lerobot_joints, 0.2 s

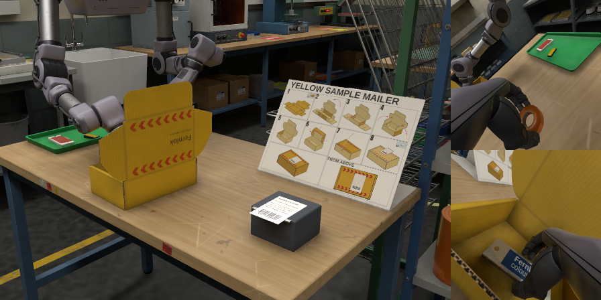R joints 13 14 67 -150 45 154, 559 -241 819, 3 1 -100, 98 22 3, 53, tips 15 13 125, 23 80 126, 5 80 126, -14 80 122, -35 81 110. L joints -7 1 115 -148 109 95, 295 98 932, -1 13 -99, 10 99 13, 46, tips 15 -13 124, 23 -74 125, 5 -74 126, -12 -66 121, -32 -67 110. Torso joints 567. Base. Camera 1594 -896 1342, -69 64 -33, 68 73 0
{"right_j1.pos": 13.5, "right_j2.pos": 13.7, "right_j3.pos": 66.8, "right_j4.pos": -150.5, "right_j5.pos": 44.9, "right_j6.pos": 154.4, "right_grip.pos": 55, "right_thumb_x.pos": 15.4, "right_thumb_y.pos": 12.6, "right_thumb_z.pos": 124.7, "right_index_x.pos": 23.5, "right_index_y.pos": 80.2, "right_index_z.pos": 125.7, "right_middle_x.pos": 5.0, "right_middle_y.pos": 80.2, "right_middle_z.pos": 125.8, "right_ring_x.pos": -13.7, "right_ring_y.pos": 80.1, "right_ring_z.pos": 122.1, "right_little_x.pos": -35.1, "right_little_y.pos": 80.6, "right_little_z.pos": 109.8, "left_j1.pos": -7.2, "left_j2.pos": 1.1, "left_j3.pos": 114.8, "left_j4.pos": -147.8, "left_j5.pos": 108.6, "left_j6.pos": 95.1, "left_grip.pos": 48, "left_thumb_x.pos": 15.0, "left_thumb_y.pos": -12.7, "left_thumb_z.pos": 124.3, "left_index_x.pos": 22.9, "left_index_y.pos": -74.1, "left_index_z.pos": 125.3, "left_middle_x.pos": 5.0, "left_middle_y.pos": -73.8, "left_middle_z.pos": 125.6, "left_ring_x.pos": -12.4, "left_ring_y.pos": -65.7, "left_ring_z.pos": 121.5, "left_little_x.pos": -32.2, "left_little_y.pos": -66.9, "left_little_z.pos": 109.7, "t1.pos": 566.6, "forward.pos": 0.0, "left.pos": 0.0, "turn_left.pos": 0.0}

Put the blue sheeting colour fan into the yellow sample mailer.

{"right_j1.pos": 13.1, "right_j2.pos": 13.7, "right_j3.pos": 67.0, "right_j4.pos": -150.4, "right_j5.pos": 44.7, "right_j6.pos": 154.3, "right_grip.pos": 60, "right_thumb_x.pos": 14.6, "right_thumb_y.pos": 7.3, "right_thumb_z.pos": 124.5, "right_index_x.pos": 24.0, "right_index_y.pos": 80.3, "right_index_z.pos": 125.7, "right_middle_x.pos": 5.0, "right_middle_y.pos": 79.9, "right_middle_z.pos": 125.8, "right_ring_x.pos": -14.1, "right_ring_y.pos": 80.3, "right_ring_z.pos": 122.1, "right_little_x.pos": -35.2, "right_little_y.pos": 80.8, "right_little_z.pos": 109.7, "left_j1.pos": -7.3, "left_j2.pos": 1.1, "left_j3.pos": 114.9, "left_j4.pos": -147.8, "left_j5.pos": 108.7, "left_j6.pos": 95.2, "left_grip.pos": 33, "left_thumb_x.pos": 16.7, "left_thumb_y.pos": -35.7, "left_thumb_z.pos": 120.5, "left_index_x.pos": 21.9, "left_index_y.pos": -61.5, "left_index_z.pos": 122.9, "left_middle_x.pos": 5.0, "left_middle_y.pos": -63.0, "left_middle_z.pos": 122.6, "left_ring_x.pos": -12.8, "left_ring_y.pos": -65.6, "left_ring_z.pos": 121.5, "left_little_x.pos": -31.8, "left_little_y.pos": -66.8, "left_little_z.pos": 109.7, "t1.pos": 566.5, "forward.pos": -0.3, "left.pos": -0.1, "turn_left.pos": 0.0}
